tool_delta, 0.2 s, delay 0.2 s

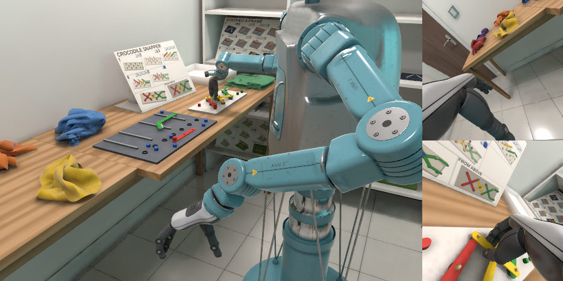R 15 534 1722, 0 100 2, -28 -2 96, 14, tips 15 33 125, 24 62 125, 6 62 125. L -46 542 619, 0 100 0, 100 0 -7, 96, tips 15 12 123, 21 -106 124, 4 -106 125. Base. Camera 569, 0 41 91, 100 0 0

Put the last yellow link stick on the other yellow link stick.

R500500503500500500504t500497500i500503500m500502500 L500500500 B500500500
